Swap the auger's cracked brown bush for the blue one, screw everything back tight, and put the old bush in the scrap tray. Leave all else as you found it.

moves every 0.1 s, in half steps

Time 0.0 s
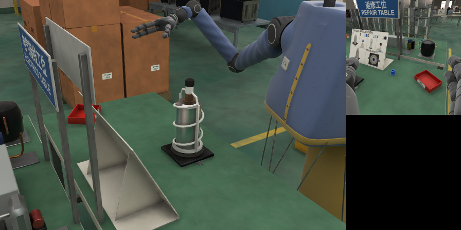C526 R470590648446519418418508556152t500408677i515590678m485590678e594648729

R502496498t500501500i500499500m500499500
R507494487t500509500i500491500m500491500
R513490468500498502500t500512500i500488500m500488500
R522486441501492506500t500511499i500489499m500489499
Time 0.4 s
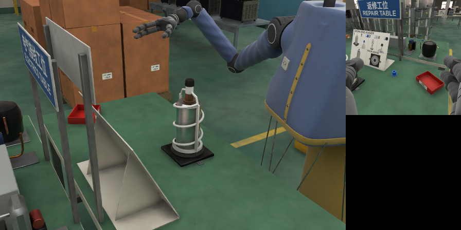C526 R471590646446519418417508556143t500416677i515582679m485582679e594648729

R528484420501484513500t500508499i500490499m500490499
R533482409501470521500t500507500i500489500m500489500
R534480403504456530500t500506500i500488500m500488500
R532480407504448536500t500506500i500488500m500488500
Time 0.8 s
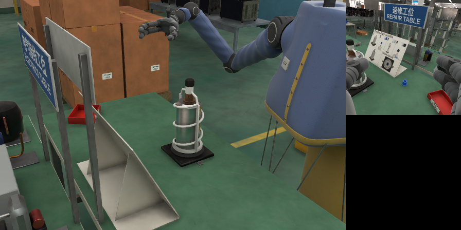C526 R479586624465513407406491534117t500427677i515566678m485566678e588648728

R527480416506448536500t500507500i500488500m500488500
R526482424506450536500t500508500i500488500m500488500
R520484441505460530500t500508500i500488500m500488500
R514488456505470524500t500509500i500488500m500488500
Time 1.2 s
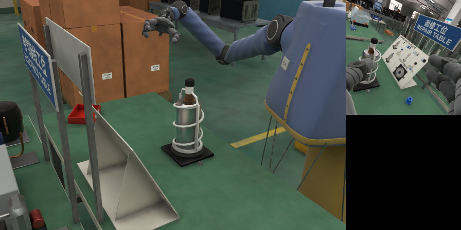C526 R484583610494513401405467502093t500436677i515552678m485552678e576636730

R512488464506476520500t500509500i500488500m500488500e475436519
R512488466506478520500t500510500i500488500m500488500e484420527
R514488466506478520500t500510500i500488500m500488500e486412527
R512490466506480518500t500510500i500490500m500490500e483414523
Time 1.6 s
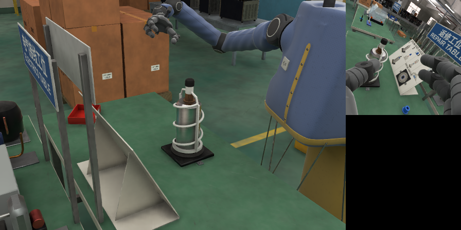C526 R486581602509517402412454484067t500448677i515538678m485538678e570620735

R511490470507482516500t500512500i500495500m500495500e480426514
R510492474505484515500t500512500i500496500m500496500e477452503
R510490476505486515500t500512500i500498500m500498500e469474493
R510492476505486513500t500504499i500495499m500495499e460484487
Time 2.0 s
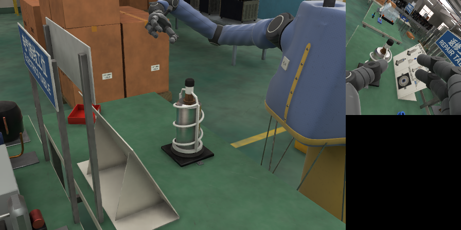C526 R488580597517522404420447474050t500461677i515533678m485533678e563609735

R508492473507486514500t500501500i500499500m500499500e455484483
R508492473507484514500t500504499i500497499m500497499
R510490474507484514500t500515497i500491498m500491498
R511490472507484514500t500503500i500502500m500502500
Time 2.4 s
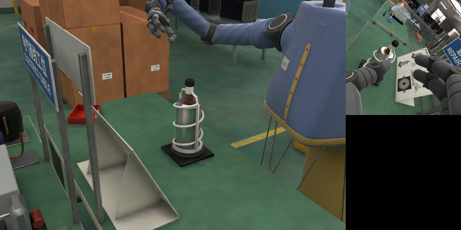C526 R490579592526529408430440461034t500471675i515527677m485527677e552606730

R513490470509484516500i500504501m500504501
R514490466510482519500
R514490464512480521500
R513488462512480521500
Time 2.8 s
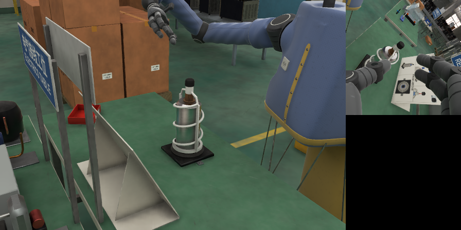C526 R492578585533539414446434448044t500466676i515533678m485533678e539602723

R514488464512482519500
R514488464514482520500
R514490464514482520500
R512490464514482520500e449448462
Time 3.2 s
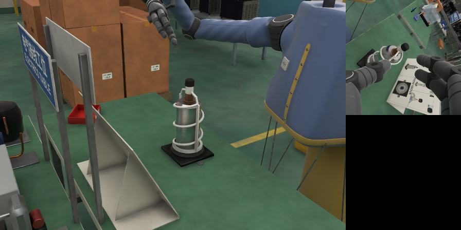C526 R495576578538552423463433436044t500466676i515533678m485533678e525595713

R514492464514484518500e462438471
R514490464514484518500e472426479
R514492464512484517500e479418483
R514488466514484520500e479410483
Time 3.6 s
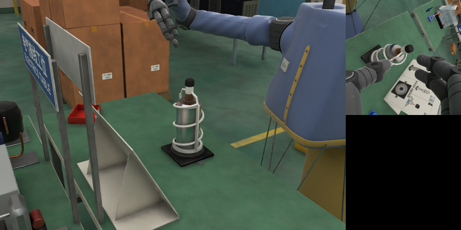C526 R497576572539562432477435427044t500466676i515533678m485533678e518580707

R514486464514484520500e482408480
R517496463516486518500e483416476
R515492462516488518500e484412470
R515490462516488520500e487408466
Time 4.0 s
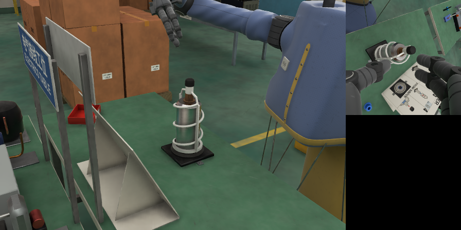C526 R499575565537574444494442419044t500466676i515533678m485533678e513560701

R517492461518486520500e488410464
R517492461518486520500e489410459
R518494459518488520500e491406449
R519494451524488522500e493390439
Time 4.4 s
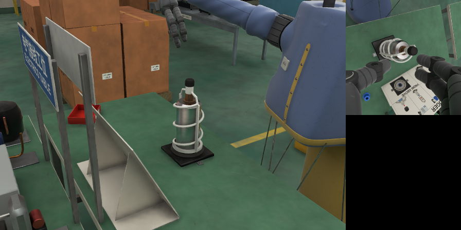C526 R502574557530585458510453412044t500466676i515533678m485533678e510540691

R523494446527488525500e495378421
R524496442527486525500e500376412
R524498442527488525500e507378405
R527504436529492525500e516374393
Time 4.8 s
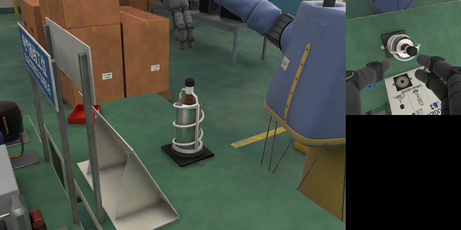C526 R507575545515597481527477406044t500466676i515533678m485533678e510513672

R530510431529494525500e525372381
R529518429526494522500e533382380
R525534436519496517500e536406397
R519546451512500511500e532434423
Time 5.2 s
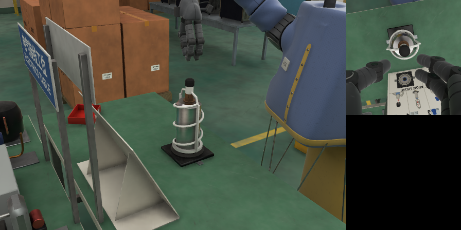C526 R511580532503600497532497405044t500466676i515533678m485533678e516488646

R512546474505500507500e524458458
R506534491502500502500e513480487
R504516499e504494501
hold
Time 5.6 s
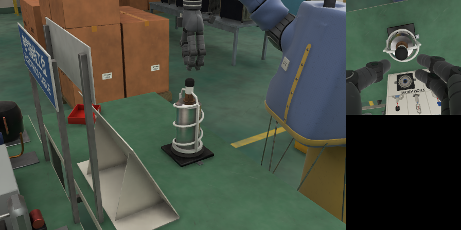C526 R512587530500600501532501405044t500466676i515533678m485533678e520481639

R503498497
hold
hold
hold
R505496497
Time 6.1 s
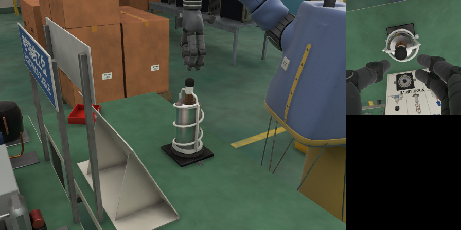C526 R512587529500600500532500405044t500466676i515533678m485533678e520481639

hold
hold
hold
R503508503500522500500
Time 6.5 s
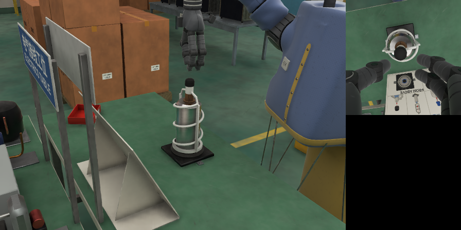C526 R513587529500600500530500405044t500466676i515533678m485533678e520481639

R505518507500546500500
R504524509500568500500e481526512
R503524507500586500500e481526510
R503526503500594500500e478528507
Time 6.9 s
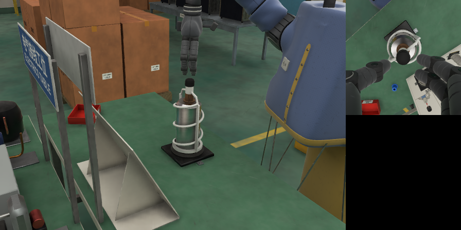C526 R513593531500600500476500403044t500466676i515533678m485533678e517486641

R504528501500592500500e478526505
R502532498500580500500e496502501
R504538499500566500500e498500498
R504536499500540500500e492510500
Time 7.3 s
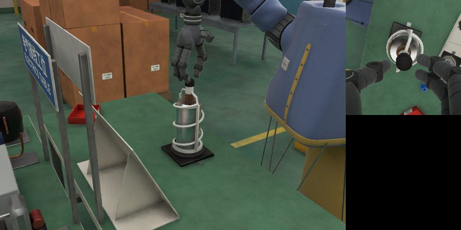C526 R513599531500600500432500427044t500466676i515533678m485533678e515487640

R502532500500516500500e485518503
R500518500
hold
hold
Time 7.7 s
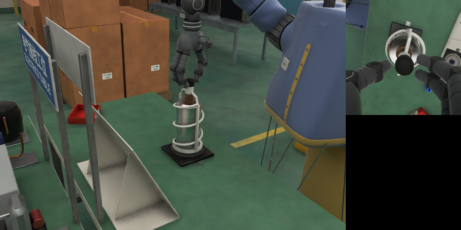C526 R513604532500600500427500432044t500466676i515533678m485533678e513489639

hold
hold
R504498499500496500500t500503500i500497500m500497500
R504500499500494500500t500511500i500488500m500488500
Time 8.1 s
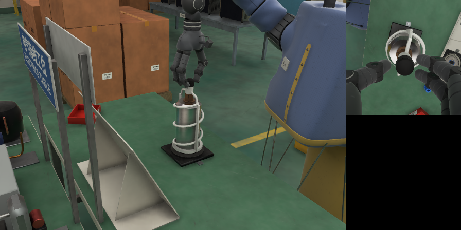C526 R513604532500600500428500430042t500467676i515531678m485531678e513489639

R504500499500494500500t500511500
R502498498500494500500t500511500i500489500m500489500
R502498498500492500500t500506498i500495498m500496498
R504498499500492500500t500515493i500488495m500488495
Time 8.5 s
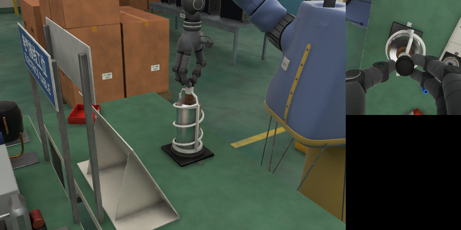C526 R513604532500600500432500427024t500477676i515523678m485523678e513490639

R504498499500494500500t500525487i500479491m500480491
R502496498500490500500t500526487i500478491m500479491
R502496498500474502500t500527487i500477491m500478491
R502496498500452502500t500526488m500478492e505494503
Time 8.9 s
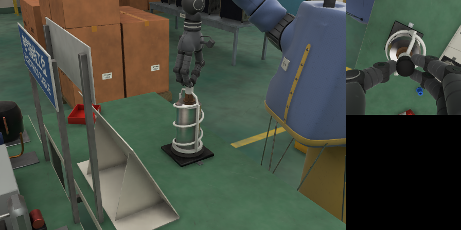C526 R513605532500600500439500421021t500479675i515522677m485522677e513490640

R502494498500428500500
R502494498502412500500e511488498
R502496498502404502500
R503496497500402502500e513486499
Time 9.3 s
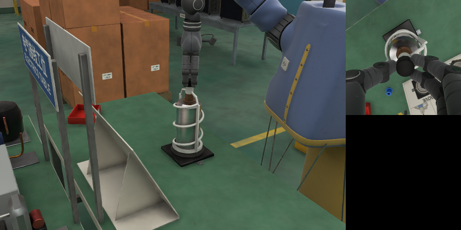C526 R513605532500600500495500400021t500479675i515522677m485522677e515487639

R503494497500402500500
R505494497502400500500
R505496497502400502500e511486496
R505494497500402502500
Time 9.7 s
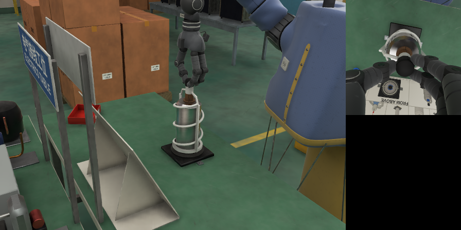C526 R512605532500600500569500428021t500478675i515521677m485521677e518484638

R505494497500402502500e513486499
R504496499500400500500
R505494497502400502500e513486497
R505494497502402502500
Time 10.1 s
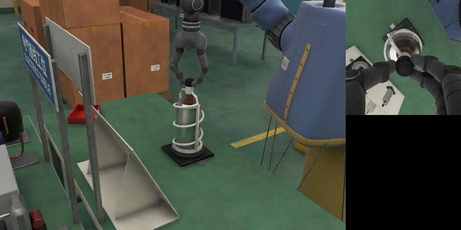C526 R512604531500600500600500493021t500478676i515521677m485521677e520481637

R506494499500402502500e515484495
R506494499500402500500
R506496499500400502500e515486495
R504494499502402502500
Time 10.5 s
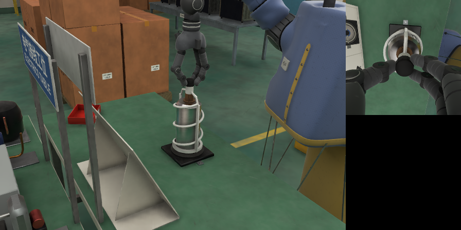C526 R512605531500600500585500553021t500477676i515521677m485520677e523477636

R506494499502402502500t500528487i500480492m500480492
R506494499500400502500e515486499
R506494499500402500500
R506494499500402502500e517484496
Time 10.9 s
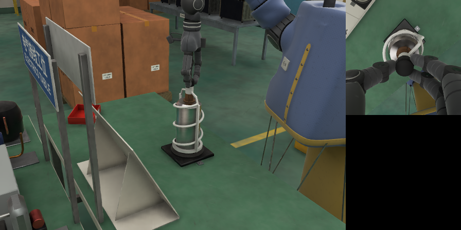C526 R513604531500600500519500598021t500477676i515521677m485520677e526474634

R504494499500400502500
R506494501500402502500
R504494501500402502500e517486498
R504494501500402502500
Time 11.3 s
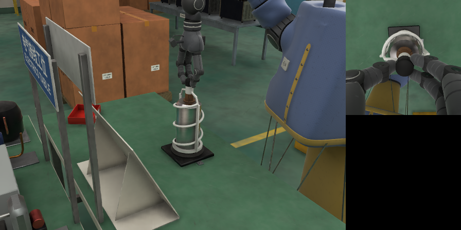C526 R513604531500600500449500586021t500478676i515521677m485520677e530471633

R504492501500402502500
R504492501500402500500e517486496
R504492501500400502500e522482493
R504492501500402502500e520484494
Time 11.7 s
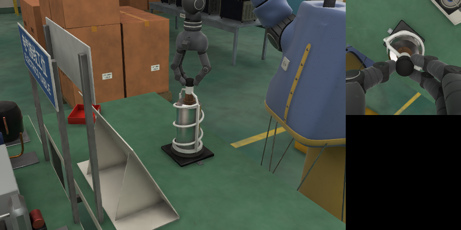C526 R513604531500600500405500530021t500478676i515521677m485521677e534467631

R504492499500420502500
R502492498500458500500
R502492498500488500500
hold
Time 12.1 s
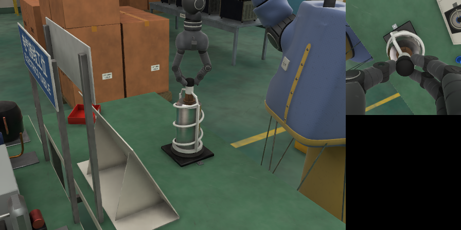C526 R513604531500600500400500503021t500478676i515521677m485521677e536466631

hold
R502494498500504500500t500516494i500488496m500488496
R502496498500506500500t500501500i500499500m500499500
R502496498500508500500t500499500i500501500m500501500
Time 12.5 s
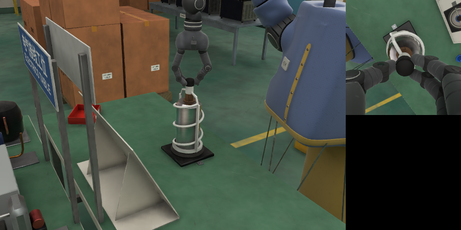C526 R513604531500600500400500505022t500477676i515522678m485522678e536466631

R502498498500508500500t500498500i500502500m500502500
R502498498500510500500t500497499i500503499m500503499
R502498498500518500500t500494500i500506500m500506500
R503498497500548500500t500494500i500507500m500507500e491510504
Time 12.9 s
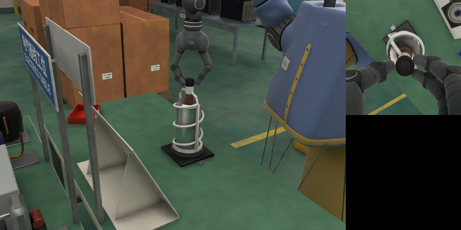C526 R513604531500600500402500518033t500472676i515527678m485527678e535466631

R503498497500580498500i500505500
R502498498500596498500i500502500m500502500e480516508
R500498498500598498500
R500498498500598500500e482516508
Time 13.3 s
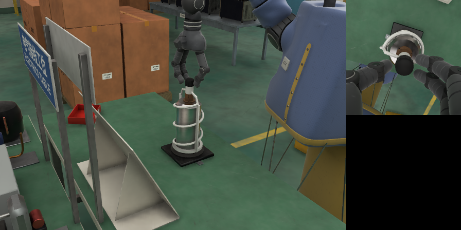C526 R513604531500600500436500577039t500469676i515530678m485530678e532469632

R501500496500600500500
R503498497500600500500e482518508
R500498498500598498500
R500498498500598498500e484516509
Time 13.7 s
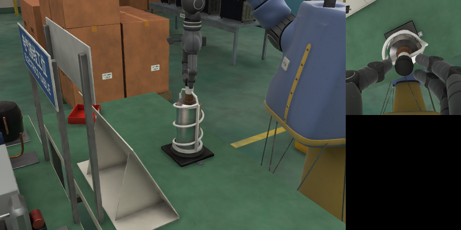C526 R513604531500600500495500600039t500469676i515530678m485530678e528473634

R500498498500600500500
R502498498500598500500e484516509
R502498500500598498500
R502498500500598498500e484518509
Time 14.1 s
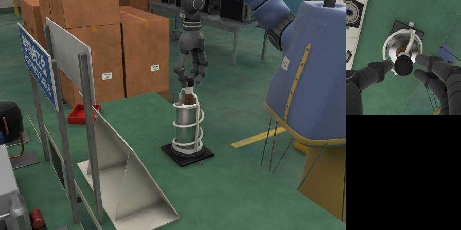C526 R513604531500600500570500572039t500469676i515530678m485530678e525476635

R500498500500600500500
R502498498500600500500e484516509
R502498498500598498500
R502498500500598498500e484516507
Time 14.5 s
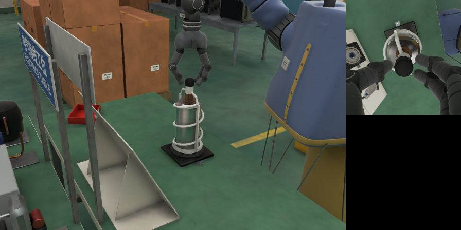C526 R513604531500600500599500516039t500469676i515530678m485530678e521479637

R502498498500598500500
R504498501500598500500e488516508
R504498501500600498500
R504498499500600498500e486518507
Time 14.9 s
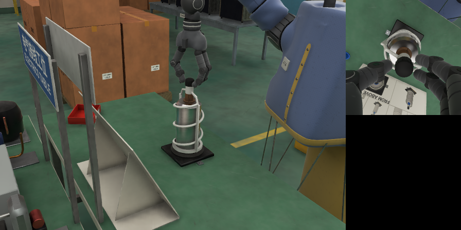C526 R513604532500600500579500438039t500469676i515530678m485530678e519483638

R502498498500598498500
R502498498500598500500e488516508
R504498499500600500500
R504498499500600500500e487516505
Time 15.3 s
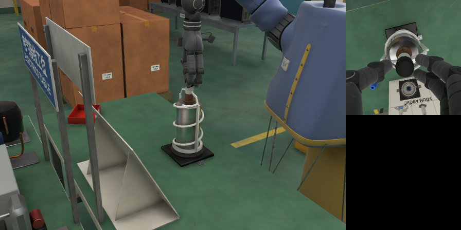C526 R513604532500600500518500402039t500469676i515530678m485530678e516486639

R504498499500600498500
R504498499500598498500e488514506
R505498497500598500500
R505498497500598500500e488516506
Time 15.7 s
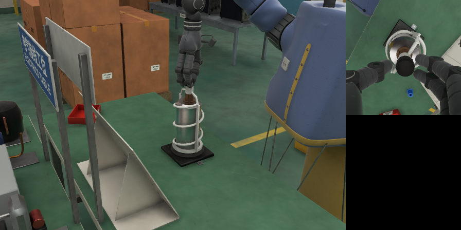C526 R513604532500600500447500415039t500469676i515530678m485530678e514488639

R505498497500590498500
R502498498500554500500
R502498498500520500500
hold
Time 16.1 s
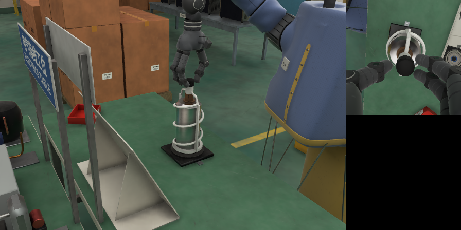C526 R513604532500600500422500437039t500469676i515530678m485530678e512491640

hold
R502498498500496500500t500504500i500496500m500496500
R500498498500492500500t500507500i500493500m500493500e502498502
R500498498500488500500t500506499i500495499m500495499e503496503
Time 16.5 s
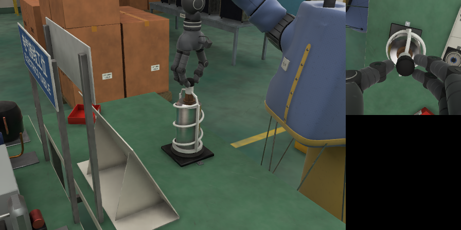C526 R513604532500600500424500435033t500472676i515527678m485527678e512490640

R503498497500480502500t500501500i500498500m500498500
R502498498500454502500t500503501i500496501m500496501
R502496498500424500500i500496501m500497501e505492503
R502498498500408500500i500495500m500496500
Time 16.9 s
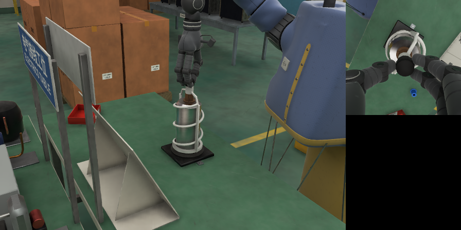C526 R513604532500600500457500410025t500476677i515524679m485523679e514489640

R502498498500404502500t500505498i500494498m500495498e510488500
R502498498502402502500t500516493i500486495m500487495
R502498498502402502500t500526488i500479492m500480492e511490498
R502498498500402502500t500526487i500479491m500479491
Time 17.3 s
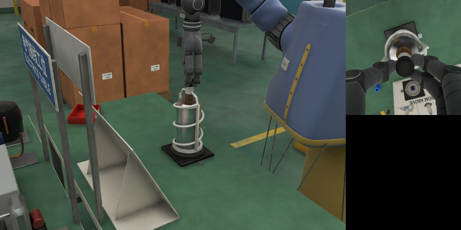C526 R513604532500600500518500402022t500478676i515522678m485521678e516486639

R502496498500400500500t500528487i500478491m500478491e512488501
R502496498502400500500
R505496497502400502500e511484496
R505496497500400502500
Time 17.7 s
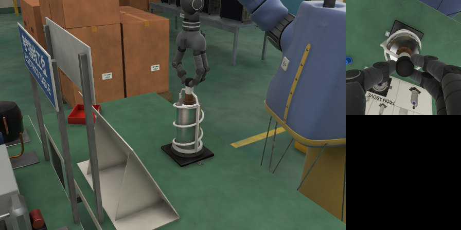C526 R512604532500600500584500446021t500478676i515521678m485521677e519483638

R505496497500400502500t500528487e513486499
R505496497500400502500
R505496497502400502500e513486497
R505494497502400502500
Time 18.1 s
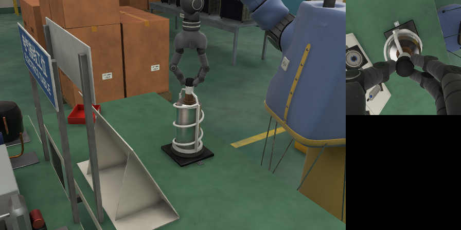C526 R512604531500600500599500517021t500478676i515521677m485521677e521480637

R507494497502400502500e515484495
R506496499500400500500
R506494499500400500500e515484497
R506494499500400502500
